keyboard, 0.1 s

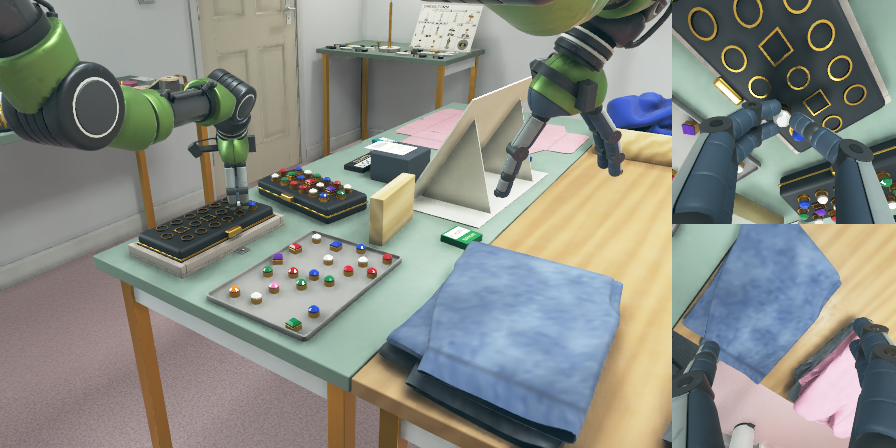R 281 243 671, 12 98 15, 97 -15 20, 126, tips 0 -75 146, 12 74 147, -12 74 147. L -198 429 1035, 1 100 0, -17 0 98, 7, tips 0 14 145, 12 -11 147, -12 -11 147. Camera 503, 0 42 91, 100 1 0

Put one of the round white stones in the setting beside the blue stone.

L> f3 x7
